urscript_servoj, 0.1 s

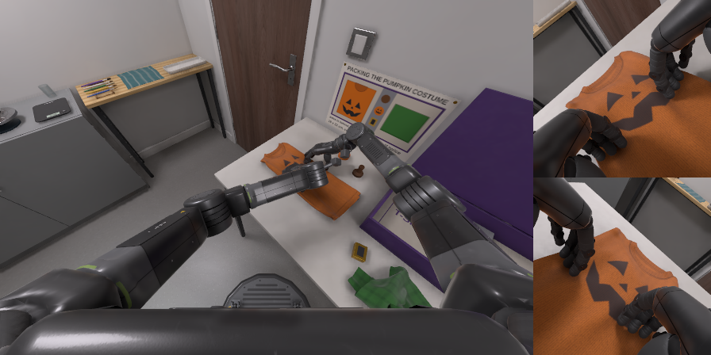R joints 58 28 -53 45 90 -66 -57, 589 -220 823, -10 6 -99, 51 86 0, 62, tips 15 8 125, 21 85 126, 4 85 125, -12 86 122, -26 84 111. L joints 53 -11 -75 63 9 -88 98, 502 -128 823, 5 -11 -99, -90 -45 0, 63, tips 15 -8 124, 21 -85 125, 4 -85 125, -13 -86 122, -27 -84 111. Torso joints 337. Base. Head 0 52. Camera 75 -3 1421, 60 0 -80, 0 -100 0
servoj([1.0092, 0.4821, -0.9189, 0.7789, 1.5789, -1.1448, -1.0028]) # right
rq_move(90) # right
set_thumb([0.015, 0.008, 0.125]) # right
set_index([0.021, 0.085, 0.126]) # right
set_middle([0.004, 0.085, 0.125]) # right
set_ring([-0.012, 0.086, 0.122]) # right
set_little([-0.026, 0.084, 0.111]) # right
servoj([0.9216, -0.1992, -1.3087, 1.0963, 0.1657, -1.5341, 1.7140]) # left
rq_move(88) # left
set_thumb([0.015, -0.008, 0.124]) # left
set_index([0.021, -0.085, 0.125]) # left
set_middle([0.004, -0.085, 0.125]) # left
set_ring([-0.013, -0.086, 0.122]) # left
set_little([-0.027, -0.084, 0.111]) # left
set_torso([0.337])
set_base([0.000, 0.000, 0.0000])
set_head([-0.0013, 0.9059])

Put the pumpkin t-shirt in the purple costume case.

servoj([1.0065, 0.4737, -0.9170, 0.7609, 1.5792, -1.1405, -1.0164]) # right
set_middle([0.004, 0.086, 0.125]) # right
set_little([-0.026, 0.085, 0.110]) # right
servoj([0.9165, -0.2012, -1.3110, 1.0851, 0.1621, -1.5232, 1.7160]) # left
rq_move(87) # left
set_index([0.021, -0.086, 0.125]) # left
set_middle([0.004, -0.086, 0.125]) # left
set_ring([-0.013, -0.087, 0.122]) # left
set_little([-0.027, -0.085, 0.111]) # left
set_base([0.000, 0.000, 0.0002])
set_head([0.0006, 0.9061])
